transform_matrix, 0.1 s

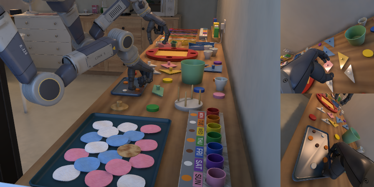R 393 217 12, -1 0 -100, 42 91 0, 15, tips 17 26 106, 17 68 108, 6 43 74, -10 40 66, -22 39 60. L 421 523 142, 0 0 -100, -94 -34 0, 45, tips 16 -17 124, 24 -77 126, 6 -77 125, -10 -41 66, -21 -39 59. Base. Camera 621 -814 384, -19 92 -35, 98 21 -1
right matrix: -0.906 0.422 -0.006 0.393 0.422 0.906 -0.002 0.217 0.005 -0.004 -1.000 0.012; gripper: 0.015; thumb: 0.017 0.026 0.106; index: 0.017 0.068 0.108; middle: 0.006 0.043 0.074; ring: -0.010 0.040 0.066; little: -0.022 0.039 0.060
left matrix: 0.344 -0.939 0.002 0.421 -0.939 -0.344 0.000 0.523 0.001 -0.002 -1.000 0.142; gripper: 0.045; thumb: 0.016 -0.017 0.124; index: 0.024 -0.077 0.126; middle: 0.006 -0.077 0.125; ring: -0.010 -0.041 0.066; little: -0.021 -0.039 0.059
base: 0.000 0.000 0.000

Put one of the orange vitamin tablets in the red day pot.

right matrix: -0.906 0.423 -0.005 0.393 0.423 0.906 -0.001 0.217 0.004 -0.003 -1.000 0.004; gripper: 0.009; thumb: 0.018 0.030 0.106; index: 0.018 0.064 0.108; middle: 0.006 0.044 0.075; little: -0.021 0.039 0.059
left ring: -0.010 -0.041 0.065
